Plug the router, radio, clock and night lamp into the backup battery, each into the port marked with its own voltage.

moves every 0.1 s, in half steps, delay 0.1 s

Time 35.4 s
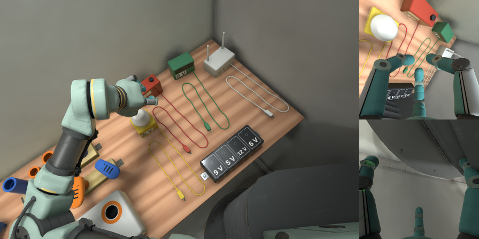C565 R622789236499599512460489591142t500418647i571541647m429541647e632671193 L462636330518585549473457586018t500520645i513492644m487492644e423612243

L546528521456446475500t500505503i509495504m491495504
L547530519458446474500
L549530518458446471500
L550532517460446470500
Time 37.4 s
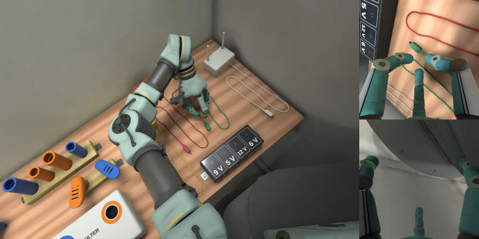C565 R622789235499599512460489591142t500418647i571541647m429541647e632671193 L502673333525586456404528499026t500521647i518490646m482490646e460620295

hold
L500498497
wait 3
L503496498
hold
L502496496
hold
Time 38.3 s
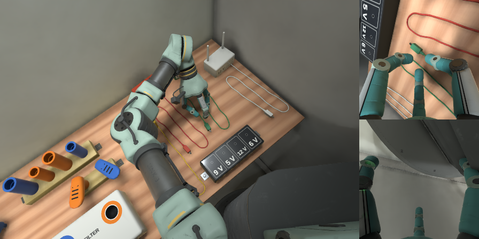C565 R622789235499599512460489591142t500418647i571541647m429541647e632671193 L502673333524585453404526498026t500521647i518490646m482490646e461620296

hold
hold
L504502495497500500500
L506508491493500498500
L511518482489500496500
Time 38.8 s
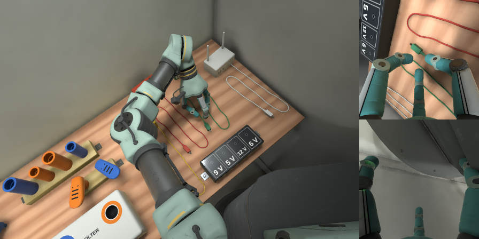C565 R622789235499599512460489591142t500418647i571541647m429541647e632671193 L503673333524585453404526498026t500521647i518490646m482490646e461620296

L512524473484500492500
L514530469483500490500
L513532470483500490500
L512528476484500492500
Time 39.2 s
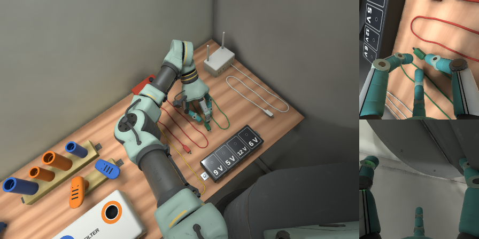C565 R622789235499599512460489591142t500418647i571541647m429541647e632671193 L504677329527580446405530496026t500521647i518490646m482490646e463623296

L508522481
L508516487493500498500
L504514489
L504510492
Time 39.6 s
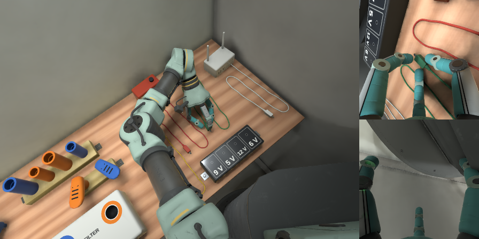C565 R622789235499599512460489591142t500418647i571541647m429541647e632671193 L506682325530574440406533494026t500521647i518490646m482490646e464626295

L502510493
Lt500502501
Lt500497501i496502500m503502500
Lt500498501
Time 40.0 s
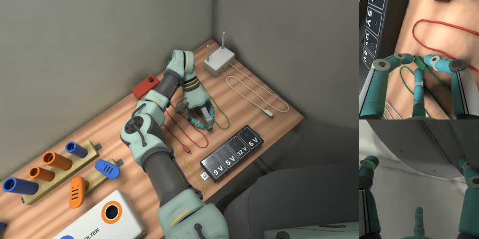C565 R622789235499599512460489591142t500418647i571541647m429541647e632671193 L506683325530574440406533493024t500518645i518490646m483489646e465626295

Lt500498501
Lt500498501i496502500m502503501
L502504496t500503501i496502500m498500500
Li496502500
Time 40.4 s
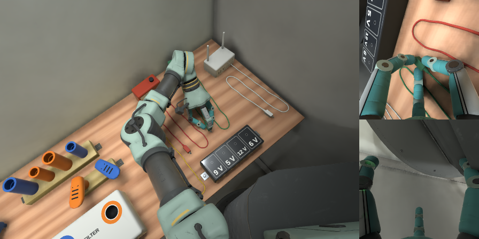C565 R622789235499599512460489591142t500418647i571541647m429541647e632671193 L506683325530574440406533493015t500514645i514492647m486490646e465627295

Lt500504501i496503500m497500500
Li496503500
Li500501500
Lt500499500i495503497m503503499
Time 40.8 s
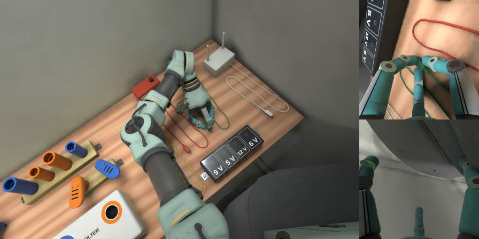C565 R622789235499599512460489591142t500418647i571541647m429541647e632671193 L507683325530574440406533493014t500515645i511494647m485490646e465627295

Lt500497499i493504495m505504497
Li493504496m505504498
hold
hold
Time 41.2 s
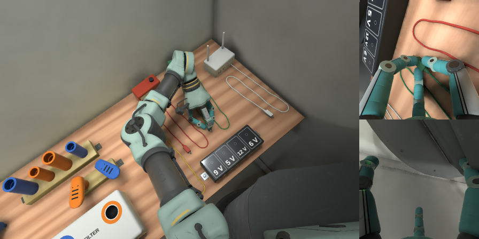C565 R622789235499599512460489591142t500418647i571541647m429541647e632671193 L507683325531574440406533493012t500514645i510494646m487491645e465627295

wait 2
L500500497
L499496496503500500500
L499488496508506497500
L500480493514516492500
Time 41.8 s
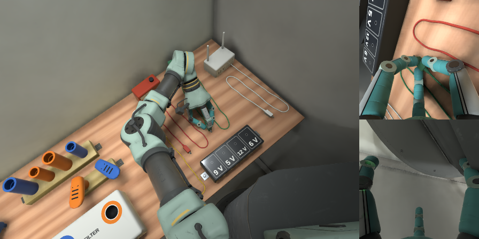C565 R622789235499599512460489591142t500418647i571541647m429541647e632671193 L507683324531574440406534493011t500514645i509495645m486491645e465627295

L500470490524532485500t500496499i495503498m506505497
L502460486532544476500t500494498i496502498m507506496
L500454477538552471500i497502499
L500450470540556470500t500494497m507506496
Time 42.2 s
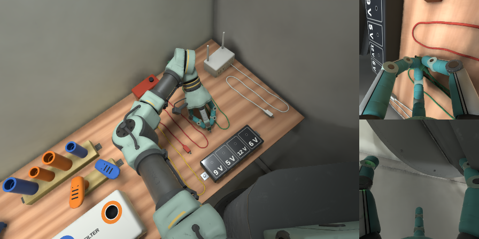C565 R622789235499599512460489591142t500418647i571541647m429541647e632671193 L507678323527579445411542516007t500514645i505497644m487491645e460625293

L499452463540556470500
L500454460540556470500t500493497m508507496
L501458454540556470500t500494497m507507496
L499462453540558470500e453498451
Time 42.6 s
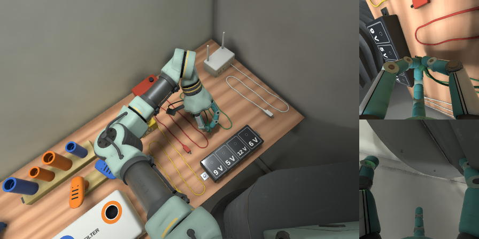C565 R622789235499599512460489591142t500418647i571541647m429541647e632671193 L506671317526586457431548555007t500513645i505497644m487491645e451622287

L500466450541558469500
L499468448540556470500m508508495
L499470446540556470500t499492496i497503498m509509494
L499472446540556470500t499491495i495503497m510510493
